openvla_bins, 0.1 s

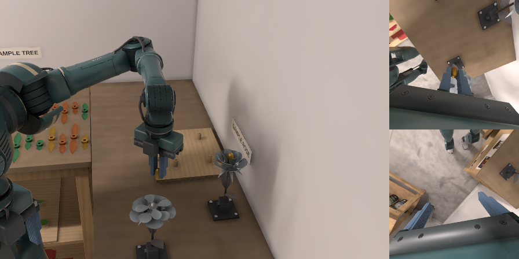R -300 210 659, -6 83 55, 47 -46 75, 110. L -91 105 1037, -6 83 55, 88 30 -36, 15. Base. Camera 1800, 6 -83 -55

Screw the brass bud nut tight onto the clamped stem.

128 128 128 128 128 128 255 127 135 116 128 128 128 18 128 128 128
